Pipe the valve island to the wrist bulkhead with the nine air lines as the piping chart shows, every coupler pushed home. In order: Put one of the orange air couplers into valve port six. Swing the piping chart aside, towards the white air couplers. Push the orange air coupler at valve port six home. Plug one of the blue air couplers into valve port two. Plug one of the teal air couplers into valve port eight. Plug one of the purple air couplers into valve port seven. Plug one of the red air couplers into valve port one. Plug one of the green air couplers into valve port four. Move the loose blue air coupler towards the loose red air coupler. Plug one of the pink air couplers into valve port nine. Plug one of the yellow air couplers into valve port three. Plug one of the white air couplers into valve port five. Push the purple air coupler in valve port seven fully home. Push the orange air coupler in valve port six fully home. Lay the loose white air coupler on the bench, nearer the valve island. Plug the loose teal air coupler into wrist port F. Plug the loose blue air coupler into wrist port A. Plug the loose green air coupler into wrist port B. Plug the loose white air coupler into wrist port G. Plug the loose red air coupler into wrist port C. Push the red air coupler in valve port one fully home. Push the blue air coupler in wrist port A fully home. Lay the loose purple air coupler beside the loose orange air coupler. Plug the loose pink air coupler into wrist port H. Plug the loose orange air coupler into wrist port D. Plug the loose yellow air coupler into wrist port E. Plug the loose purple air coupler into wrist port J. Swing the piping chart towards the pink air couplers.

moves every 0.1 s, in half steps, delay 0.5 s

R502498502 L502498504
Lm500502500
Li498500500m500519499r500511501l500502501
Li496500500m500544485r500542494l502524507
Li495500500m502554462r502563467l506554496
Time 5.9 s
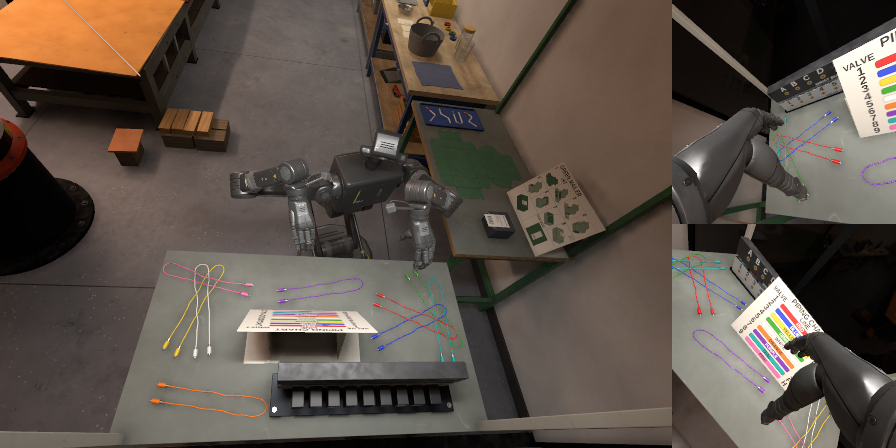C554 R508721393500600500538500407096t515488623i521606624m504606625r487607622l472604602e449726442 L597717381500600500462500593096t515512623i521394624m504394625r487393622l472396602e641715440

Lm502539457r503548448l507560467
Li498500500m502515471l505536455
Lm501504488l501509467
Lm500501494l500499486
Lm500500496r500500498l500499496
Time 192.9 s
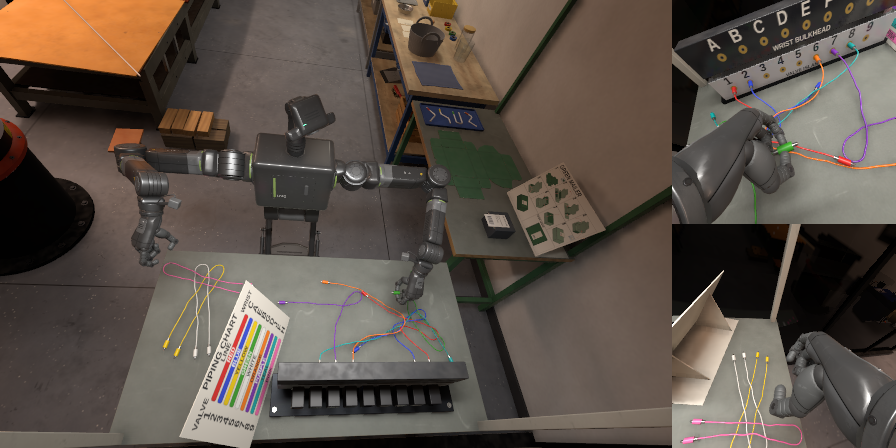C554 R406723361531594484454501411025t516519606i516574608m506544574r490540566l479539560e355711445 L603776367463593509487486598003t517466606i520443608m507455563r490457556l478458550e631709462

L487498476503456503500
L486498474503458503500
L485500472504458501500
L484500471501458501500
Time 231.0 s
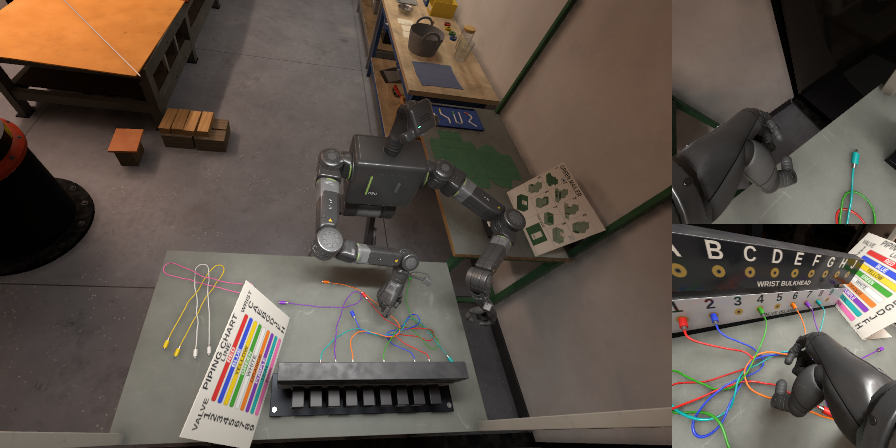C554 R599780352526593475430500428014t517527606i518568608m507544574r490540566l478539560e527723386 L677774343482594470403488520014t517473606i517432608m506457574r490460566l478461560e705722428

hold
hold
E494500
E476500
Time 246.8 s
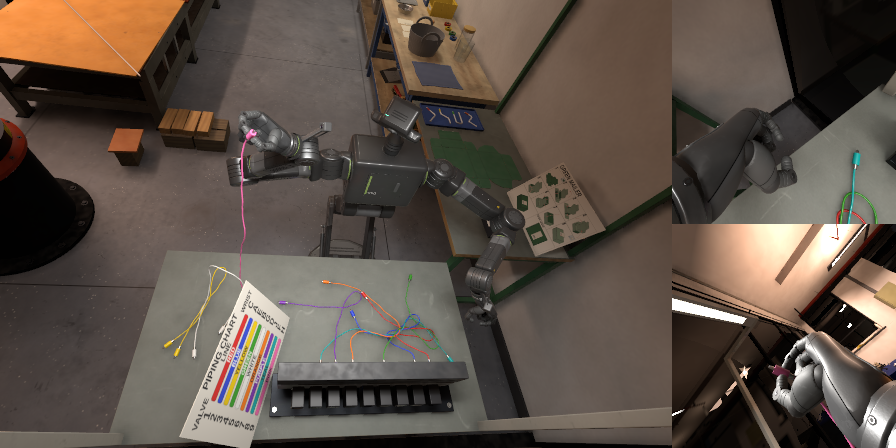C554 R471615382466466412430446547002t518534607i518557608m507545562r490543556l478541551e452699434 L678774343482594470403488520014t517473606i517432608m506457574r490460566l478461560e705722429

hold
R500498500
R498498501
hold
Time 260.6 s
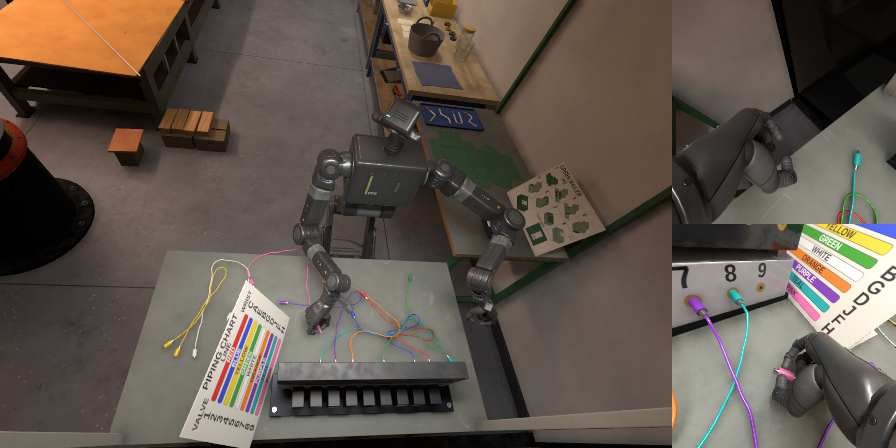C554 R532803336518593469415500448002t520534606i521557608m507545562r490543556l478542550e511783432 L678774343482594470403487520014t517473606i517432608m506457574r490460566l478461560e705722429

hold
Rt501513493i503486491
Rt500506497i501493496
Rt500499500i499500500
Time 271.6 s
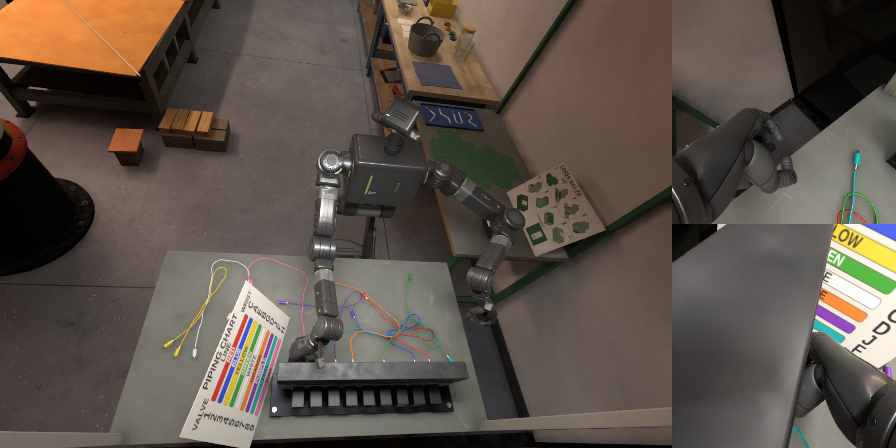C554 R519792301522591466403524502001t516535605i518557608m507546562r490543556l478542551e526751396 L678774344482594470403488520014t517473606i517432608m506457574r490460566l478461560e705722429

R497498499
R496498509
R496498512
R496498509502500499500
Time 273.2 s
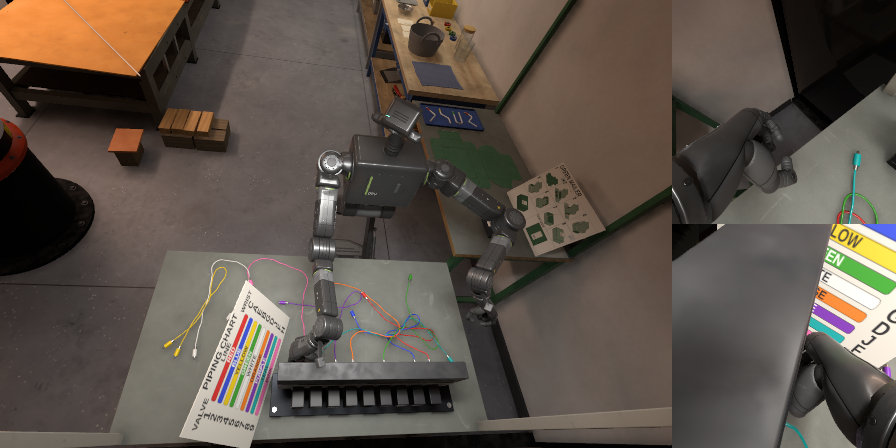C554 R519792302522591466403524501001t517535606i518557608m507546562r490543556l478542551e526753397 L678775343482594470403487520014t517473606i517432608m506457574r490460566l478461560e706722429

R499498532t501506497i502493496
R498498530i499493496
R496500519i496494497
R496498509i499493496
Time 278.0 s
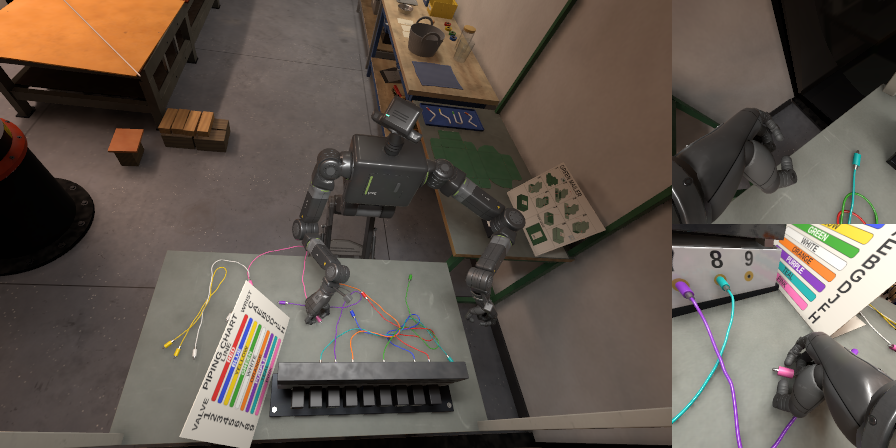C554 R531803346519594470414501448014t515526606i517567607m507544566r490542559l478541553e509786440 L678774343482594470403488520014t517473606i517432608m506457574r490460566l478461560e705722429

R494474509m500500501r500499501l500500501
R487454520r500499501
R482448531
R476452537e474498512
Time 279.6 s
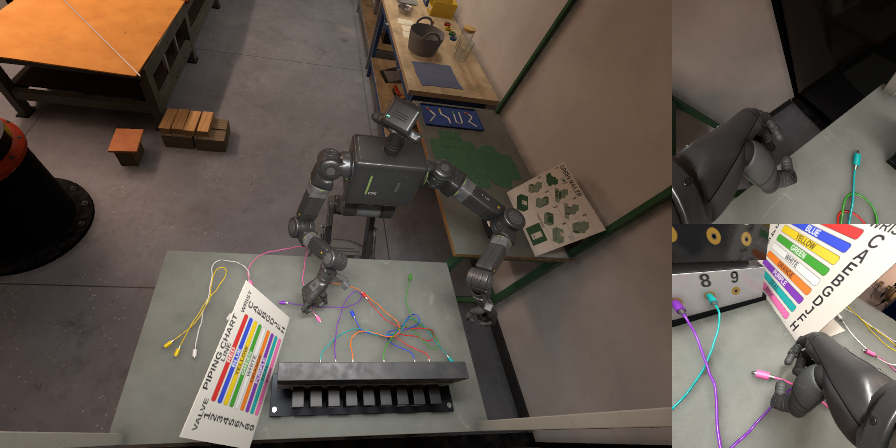C554 R527792353518593469415500448014t517526607i518567608m507544574r490540566l478539559e505786441 L678774343482594470403487520014t517473606i517432608m506457574r490460566l478461560e705722429

R481494500499472498500
R483528499500476500500
R491542501500484500500
R497534502
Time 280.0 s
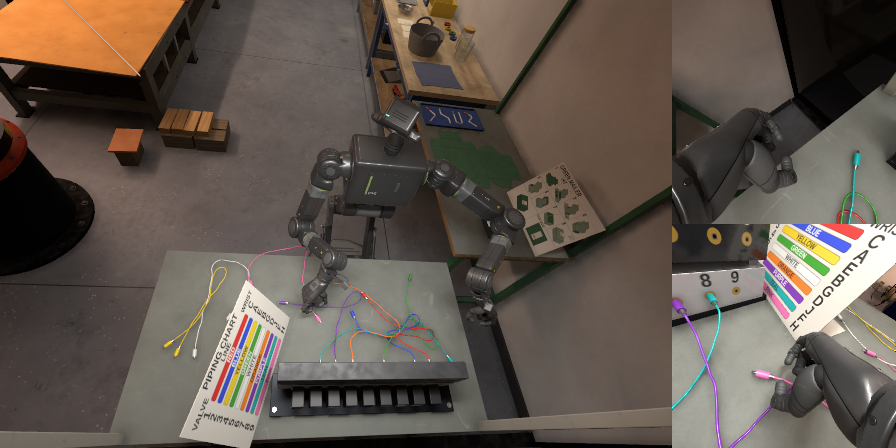C554 R527791353519593470415500447014t517526607i518567608m507544574r490540566l478539559e505786441 L678774343482594470403488520014t517473606i517432608m506457574r490460566l478461560e705722429

hold
R500500500499500498500
hold
hold
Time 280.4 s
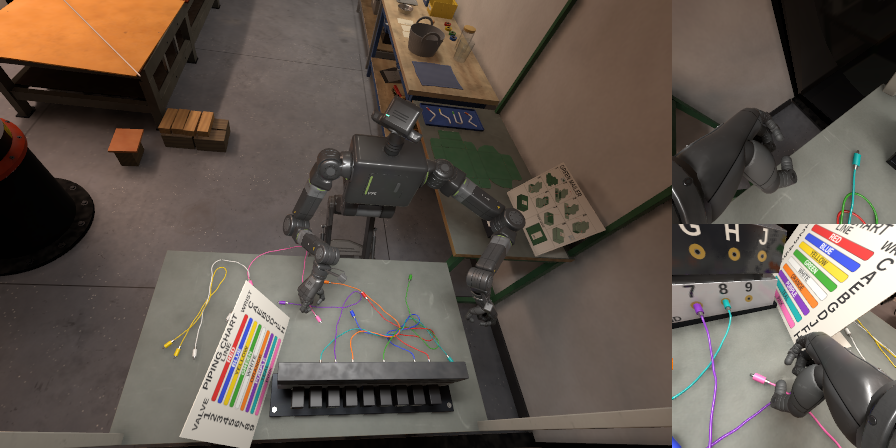C554 R524788353524593473426500433014t517526607i518567608m507544574r490540566l478539559e498784442 L678774343482594470403488520014t517473606i517432608m506457574r490460566l478461560e705722429

R507510493500502500500
R518522484500506500500
R529534474501508502500
R529536474501508502500
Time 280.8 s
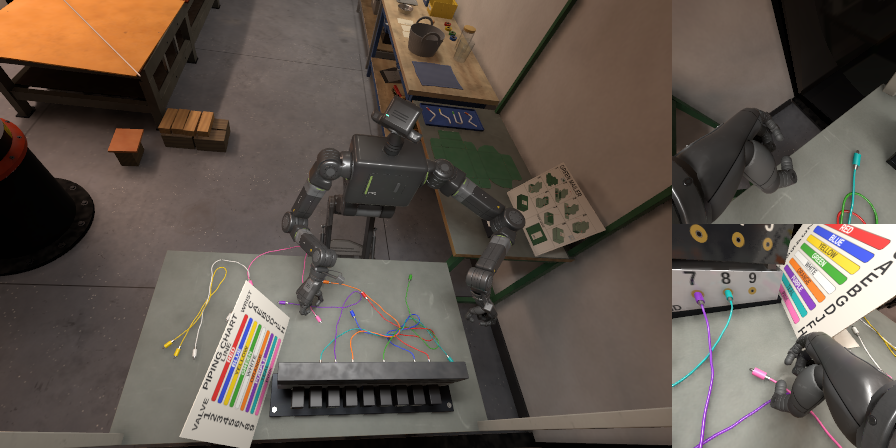C554 R524792353525593474428500430014t517526607i518567608m507544574r490540566l478539559e497785445 L678774343482594470403488520014t517473606i517432608m506457574r490460566l478461560e705722429

R520536480500506500500
R509532492e506502501
R500524500
R497516502
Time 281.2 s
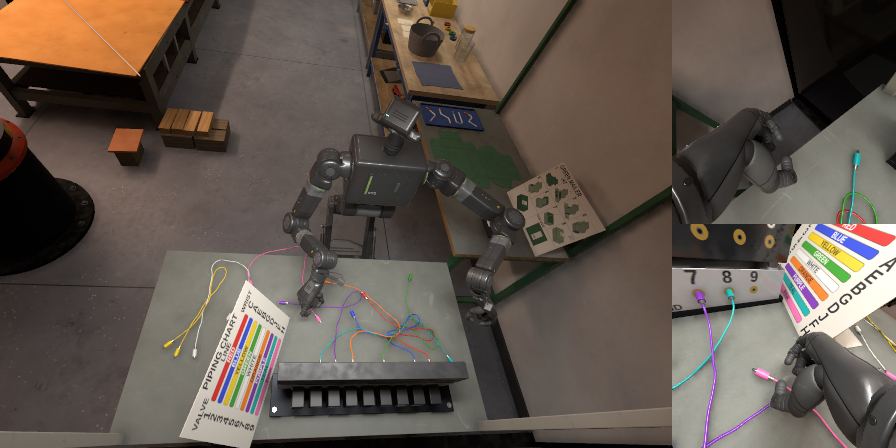C554 R526794351525593474427500432014t517526607i518567608m507544574r490540566l478539559e499785444 L678774343482594470403488520014t517473606i517432608m506457574r490460566l478461560e705722429

R498508501
hold
hold
Rt500505500i500495500
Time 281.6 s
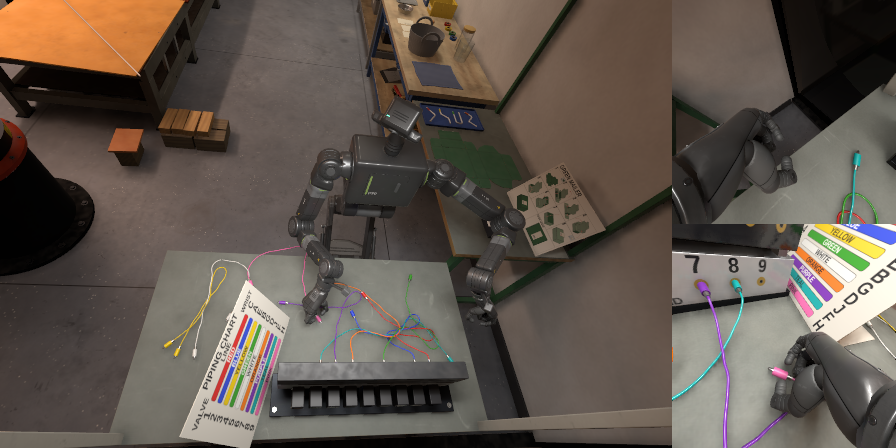C554 R530801347523593473424500435014t517526607i518567608m507544574r490540566l478539559e504786442 L678775343482594470403487520014t517473606i517432608m506457574r490460566l478461560e705722429

R498502501
Ri500495500
Ri501495500
Rt500502500i501495500
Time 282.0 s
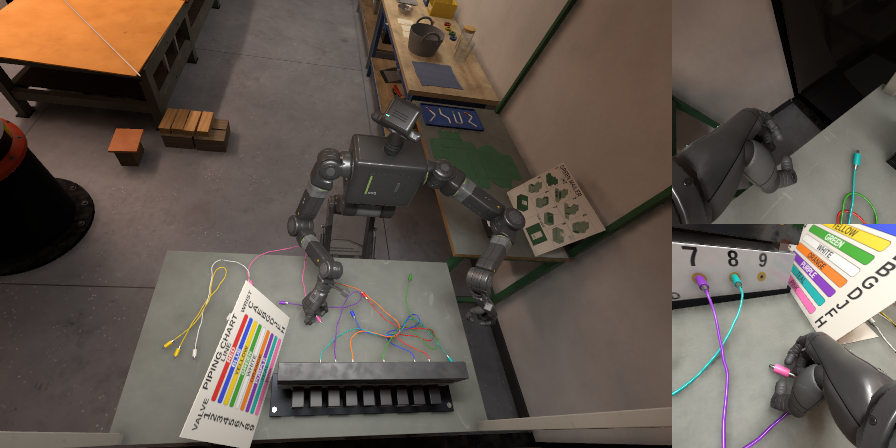C554 R530804347523593473424500435014t517526606i518567608m507544574r490540566l478539559e504786443 L678774343482594470403488520014t517473606i517432608m506457574r490460566l478461560e705722429

Rt500502500i501495500
Rt499503500i500495500
Rt500502499i500498499
Rt500508496i501493495m500500497r500500498l501500498
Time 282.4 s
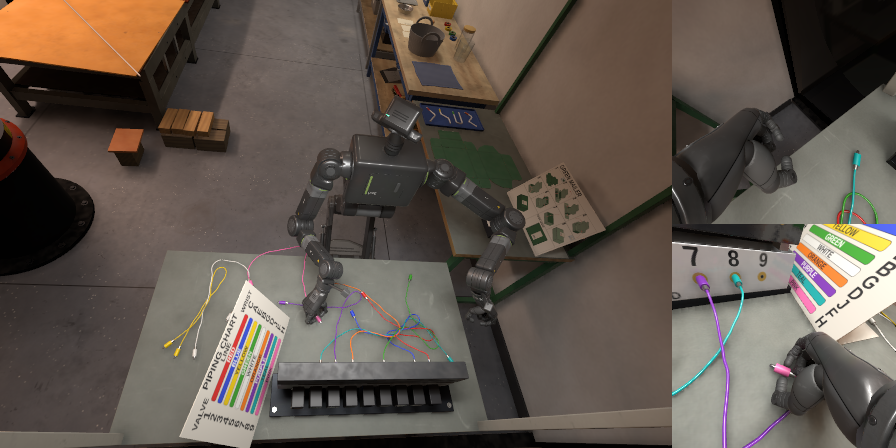C554 R530804347524593473424500435008t518530606i518563608m507544574r490540566l478539559e504786443 L678774343482594470403488520014t517473606i517432608m506457574r490460566l478461560e705722429

Rt502514493i503488492r500500497
R498498501t502514493i503487492m500500497r500500497l501500497
R498492501t502515493i503485492m500500497r500500497
R498484501m500500497r500500497l501500497
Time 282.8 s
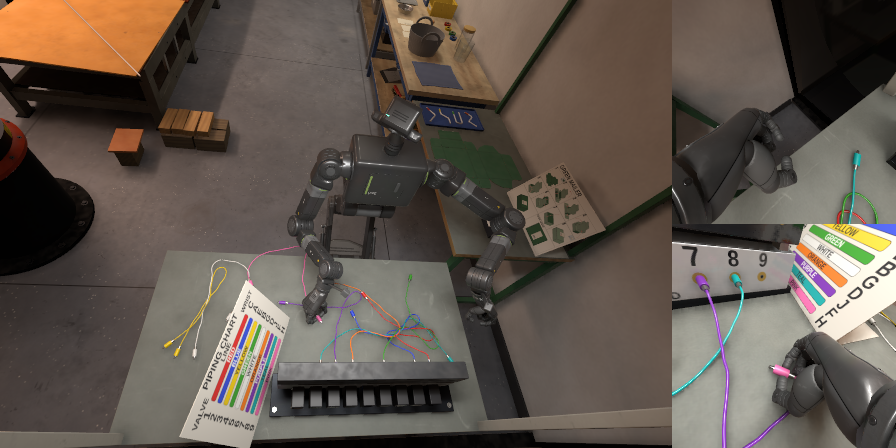C554 R530804347523593473424500435004t518532606i519558608m507544574r490540566l478539559e504786443 L678774343482594470403488520014t517473606i517432608m506457574r490460566l478461560e705722429

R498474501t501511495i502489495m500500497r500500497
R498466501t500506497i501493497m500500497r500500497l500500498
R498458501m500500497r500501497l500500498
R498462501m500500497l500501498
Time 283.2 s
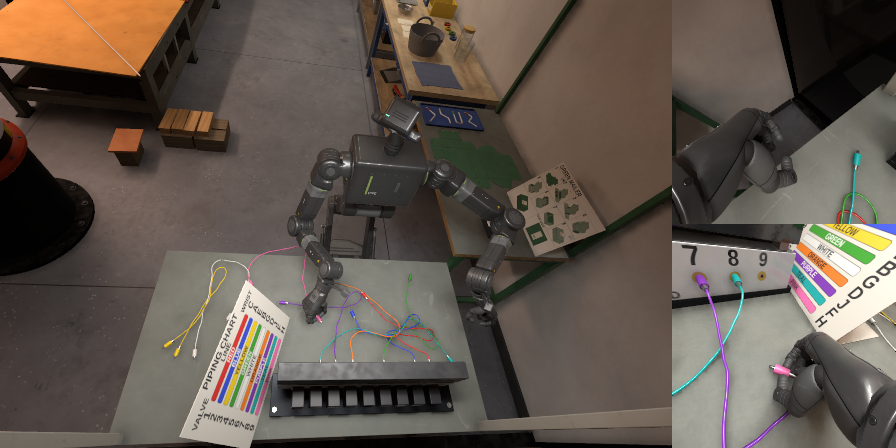C554 R530804347523593473424500435001t518534605i519557607m507544571r490540563l479539557e504786443 L678774343482594470403488520014t517473606i517432608m506457574r490460566l478461560e705722429

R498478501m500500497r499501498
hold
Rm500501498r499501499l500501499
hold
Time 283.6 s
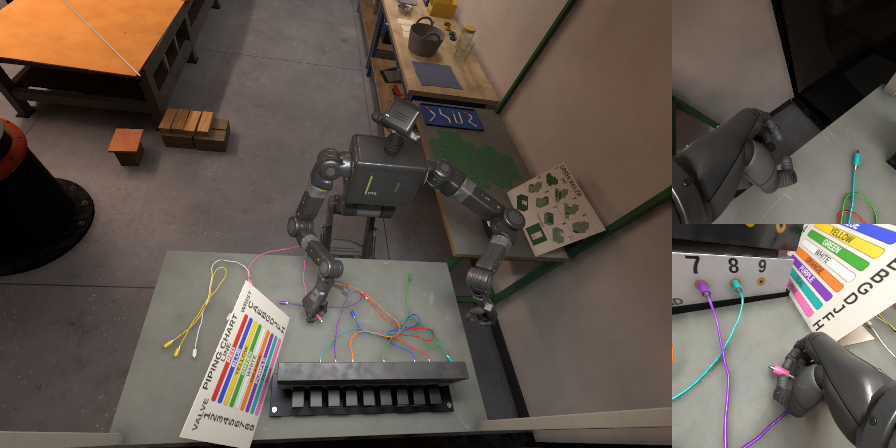C554 R530800347523593473424500435001t518534606i518557608m507544567r491540559l479539554e504786442 L678774343482594470403488520014t517473606i517432608m506457574r490460566l478461560e705722429

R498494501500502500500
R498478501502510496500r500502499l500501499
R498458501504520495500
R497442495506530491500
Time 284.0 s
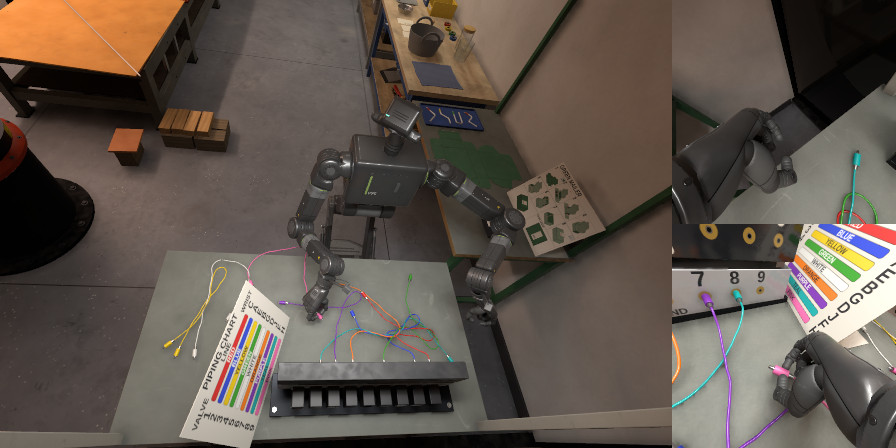C554 R530795347523593473424500435001t518534606i518557608m507544563r490541557l479540552e504785440 L678774343482594470403488520014t517473606i517432608m506457574r490460566l478461560e705722429

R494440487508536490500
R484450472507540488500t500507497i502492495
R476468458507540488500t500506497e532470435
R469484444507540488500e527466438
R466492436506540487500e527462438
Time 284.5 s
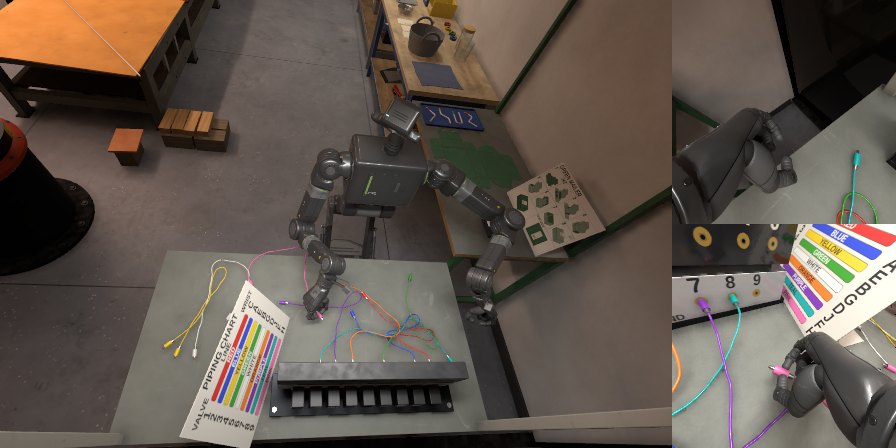C554 R530791347523593473420502440002t518534606i518557608m507545562r490543556l478542551e507785437 L678774343482594470403488520014t517473606i517432608m506457574r490460566l478461560e705722429

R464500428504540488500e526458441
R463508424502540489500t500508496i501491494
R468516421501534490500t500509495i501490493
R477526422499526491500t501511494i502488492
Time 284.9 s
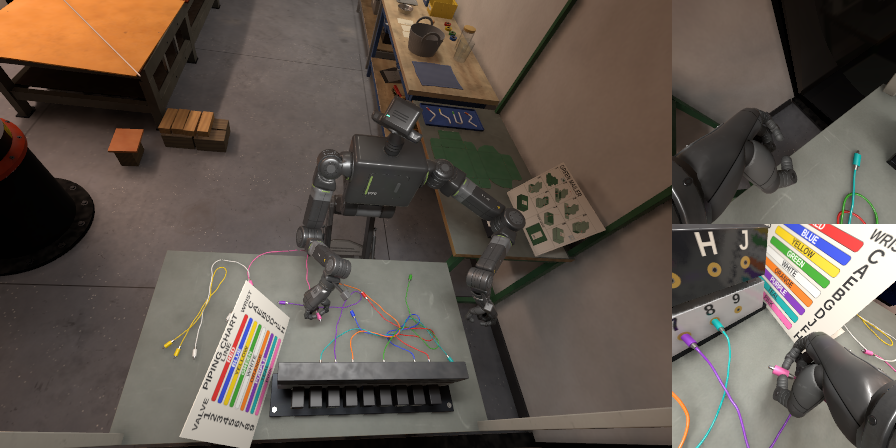C554 R528782342523593471408511462002t518534606i519557608m507545562r490543556l478542551e514780425 L678775343482594470403488520014t517473606i517432608m506457574r490460566l478461560e705722429

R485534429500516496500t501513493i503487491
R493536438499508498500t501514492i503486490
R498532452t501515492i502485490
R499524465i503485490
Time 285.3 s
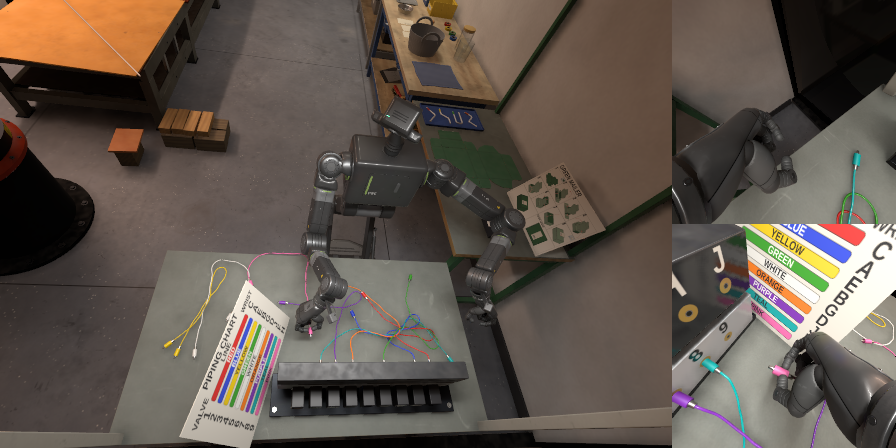C554 R521782327523592468403520489002t518534606i519557608m507545562r490543556l478542551e520772413 L678774343482594470403488520014t517473606i517432608m506457574r490460566l478461560e705722429

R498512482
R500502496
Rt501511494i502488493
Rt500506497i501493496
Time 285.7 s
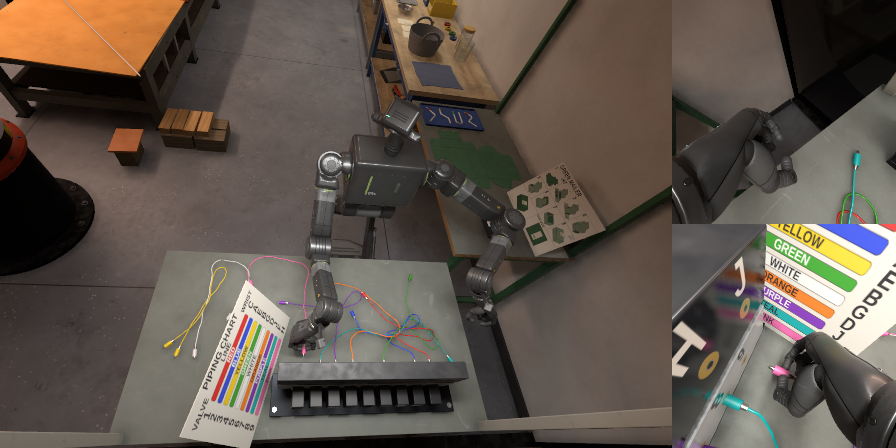C554 R518789313522592466403524502002t518534606i519557608m507545562r490543556l478542551e523763404 L678775343482594470403488520014t517473606i517432608m506457574r490460566l478461560e705722429

hold
Rt501506497
hold
hold
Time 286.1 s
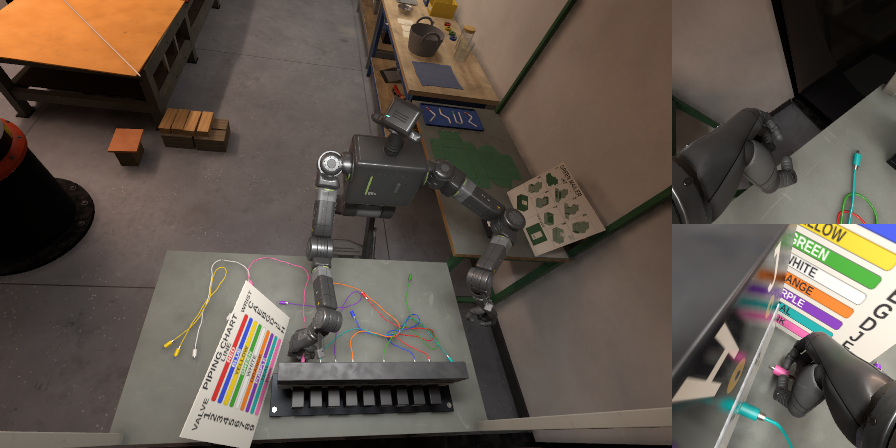C554 R518792308522591466403524502002t518534606i518557608m507545562r490543556l478542551e524760401 L678775343482594470403488520014t517473606i517432608m506457574r490460566l478461560e705722429

R498498497
R497496492
R498496489502500499500
R498496489
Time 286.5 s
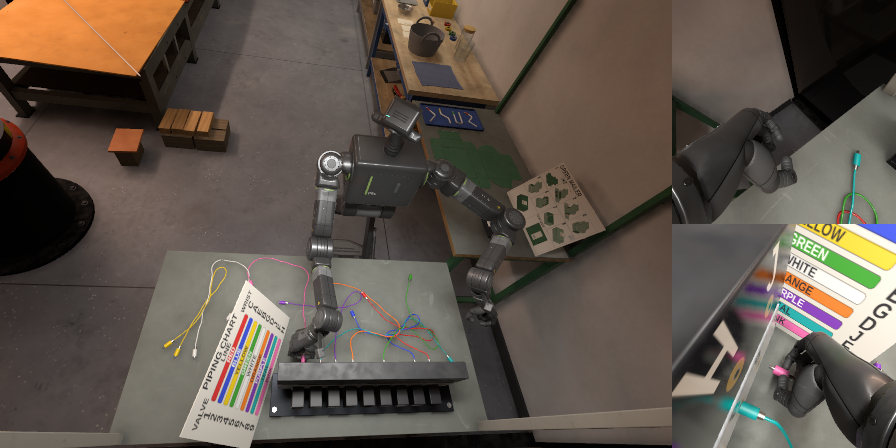C554 R518792308522591465403524501002t518534606i518557608m507545562r490543556l478542551e524760402 L678774343482594470403488520014t517473606i517432608m506457574r490460566l478461560e705722429

R498496489
R498496489
R498498489
R500496488
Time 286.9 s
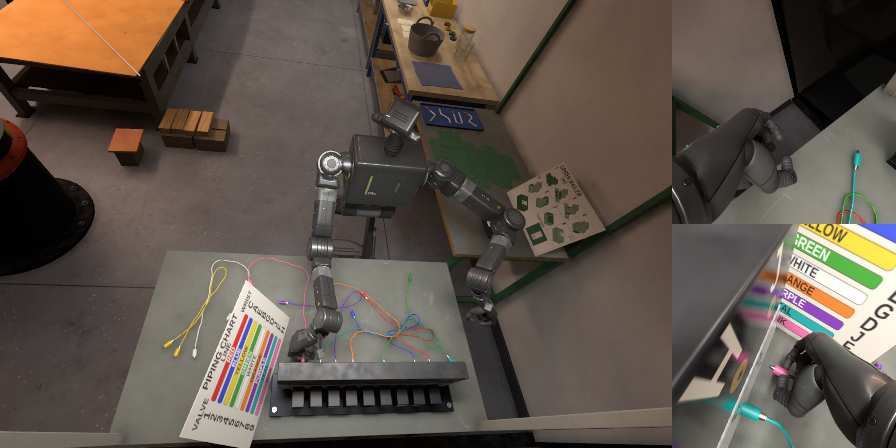C554 R518792307522591466403524501002t518534606i518557608m507545562r490543556l478542551e524759401 L678774343482594470403488520014t517473606i517432608m506457574r490460566l478461560e705722429

R501498490
R502494489t501508496i502491494
R504494491t501509495i502489493
R506496494t502511494i503488492
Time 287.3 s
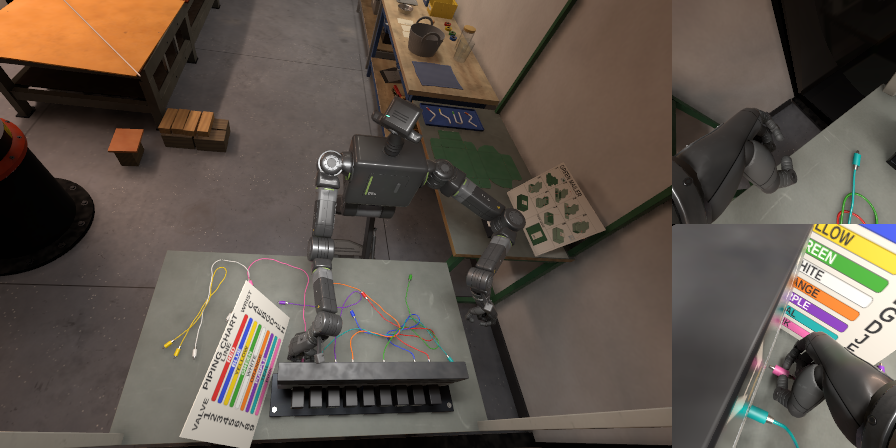C554 R518792305522592466403524502002t518534606i518557608m507545562r490543556l478542551e525756399 L678775343482594470403487520014t517473606i517432608m506457574r490460566l478461560e705722429

R501496497t502512493i503487491
R499492498t502514493i503485490
R494492499
R493492497t502514492
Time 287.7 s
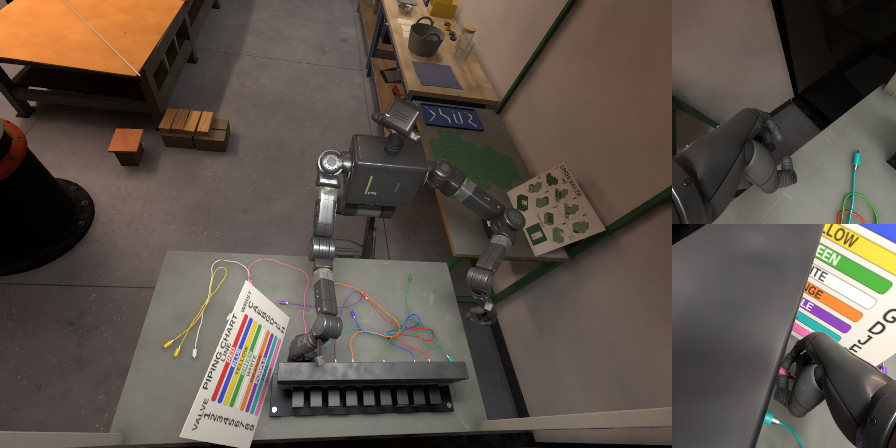C554 R518792303522592467403524502002t517534606i518557608m507545562r490543556l478542551e526753397 L678774344482594470403488520014t517473606i517432608m506457574r490460566l478461560e705722429

R492496495i503484489
R493498497
R496502498
R499502498
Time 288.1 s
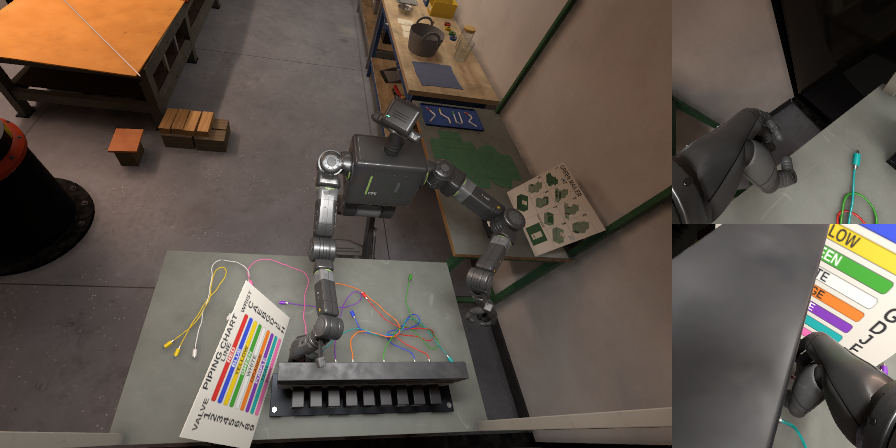C554 R519791303522592467403524502002t517534606i519557608m507545562r490543556l478542551e526753397 L678774343482594470403488520014t517473606i517432608m506457574r490460566l478461560e705722429

R501500497
R503498498
R502496496
R501494494
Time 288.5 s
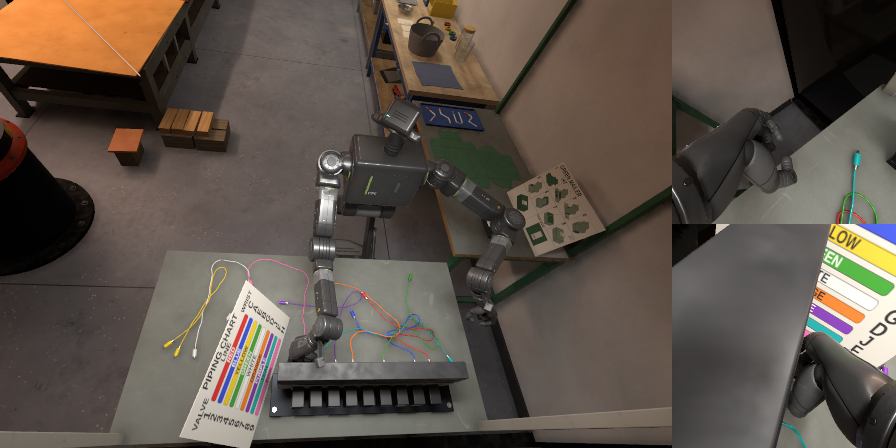C554 R519791302522591466403524502001t516534606i518557608m507545562r490543556l478542551e526753397 L678774343482594470403487520014t517473606i517432608m506457574r490460566l478461560e705722429

R497494492
R495494492
R496496490t504514493
R499500491
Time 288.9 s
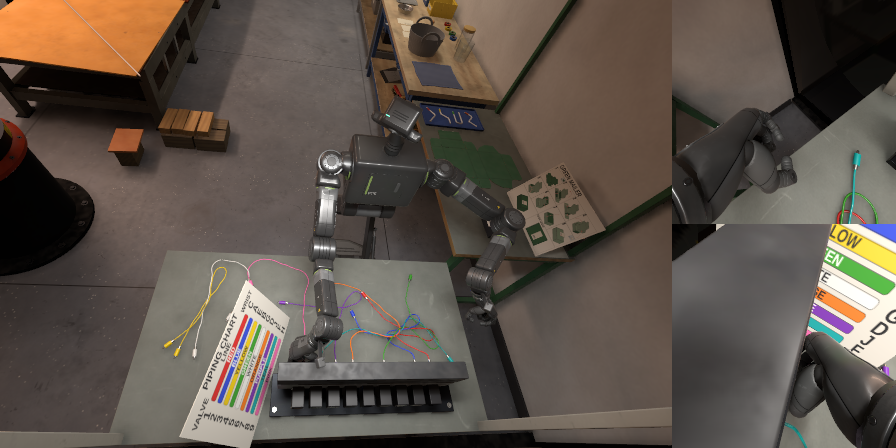C554 R519792302522591466403524502001t516535606i518557608m507545562r490543556l478542551e526752396 L678774343482594470403488520014t517473606i517432608m506457574r490460566l478461560e705722429

R499498491
R501496490
hold
hold
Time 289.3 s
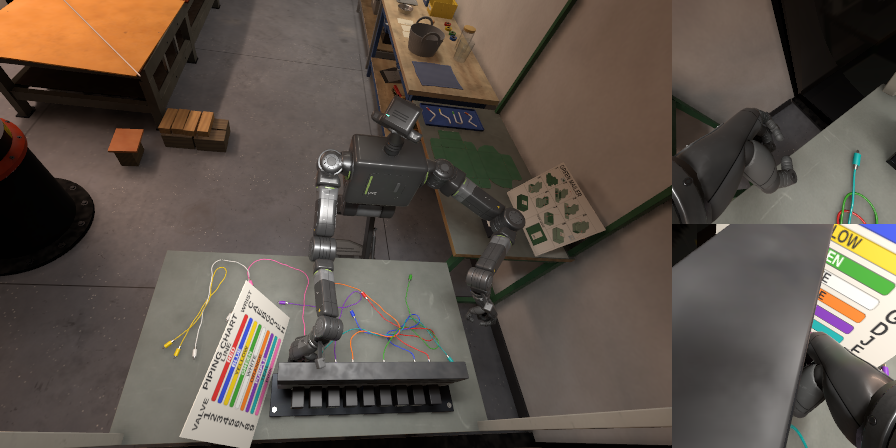C554 R519791302522592467403524502001t516535605i518557608m507545562r490543556l478542551e526751396 L678774343482594470403488520014t517473606i517432608m506457574r490460566l478461560e705722429

R498496489
R499494487
hold
Rt506514493
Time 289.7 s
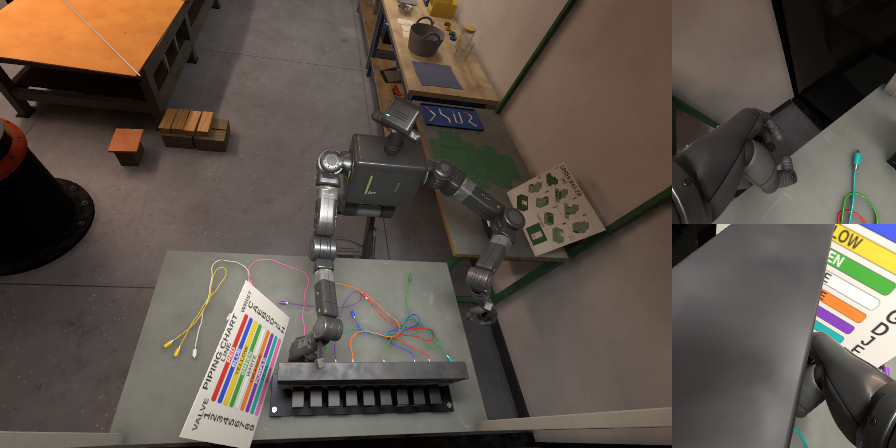C554 R519792302522592467403524502001t515535605i518557608m507545562r490543556l478542551e526751396 L678774344482594470403488520014t517473606i517432608m506457574r490460566l478461560e705722429

hold
hold
R497496499
R496496509
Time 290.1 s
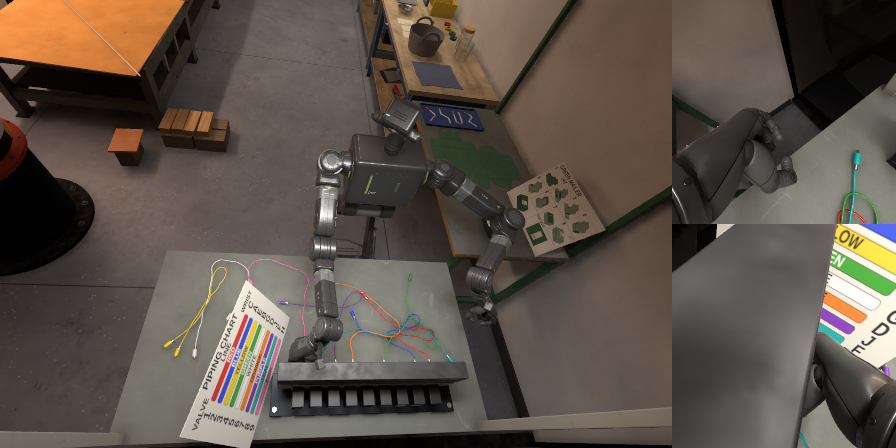C554 R519792301522592467403524502001t515535605i518557608m507545562r490543556l478542551e526750395 L678774344482594470403488520014t517473606i517432608m506457574r490460566l478461560e705722429

R496498512
hold
hold
hold
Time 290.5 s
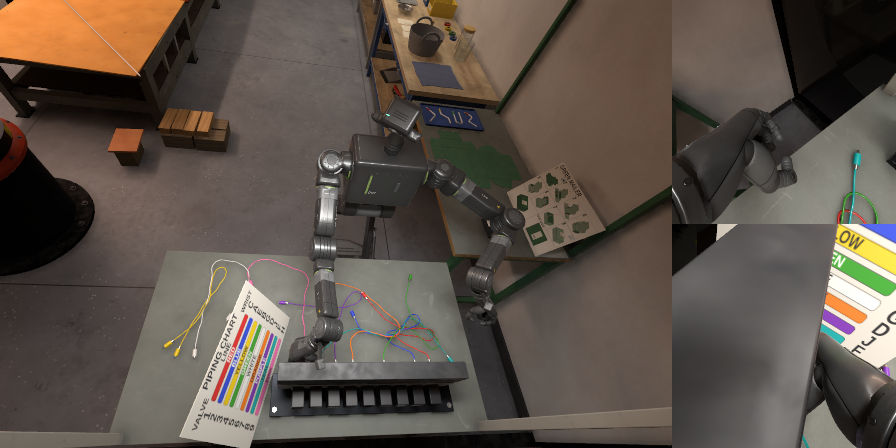C554 R519792301522592467403524502001t515535605i518557608m507545562r490543556l478542551e526750395 L678774344482594470403488520014t517473606i517432608m506457574r490460566l478461560e705722429

hold
hold
hold
R495498515
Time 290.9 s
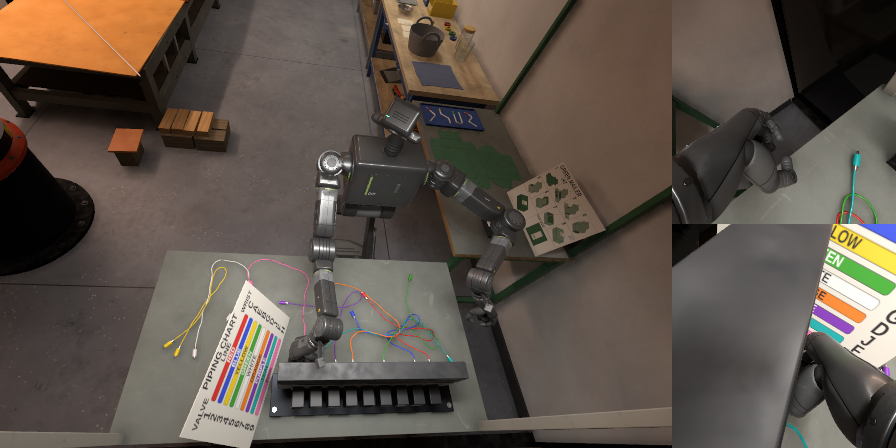C554 R519791302522591466403524501001t517534606i518557608m507545562r490543556l478542551e526753397 L678775343482594470403487520014t517473606i517432608m506457574r490460566l478461560e705722429

R495498522
R494500532
R494498532
R496500531t502510495i503489492
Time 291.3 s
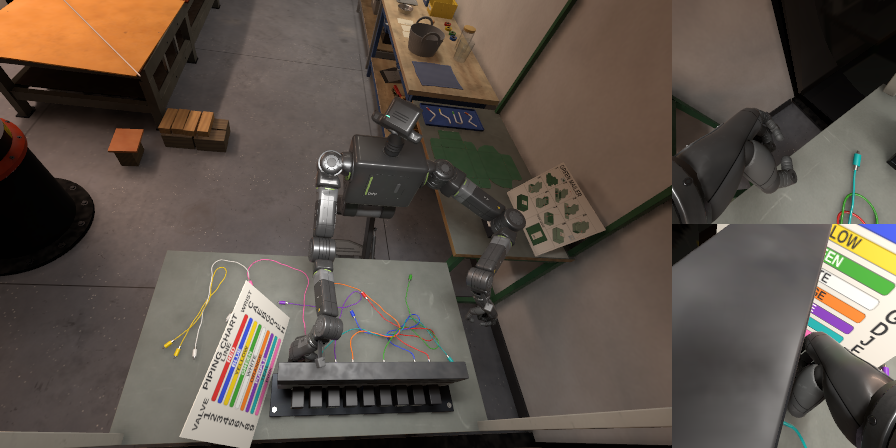C554 R519791302522591466403524501001t518534606i518556608m507545562r490543556l478542551e526753397 L678775343482594470403487520014t517473606i517432608m506457574r490460566l478461560e706722429

R497498528t501505498i501493496
R499498520
hold
hold
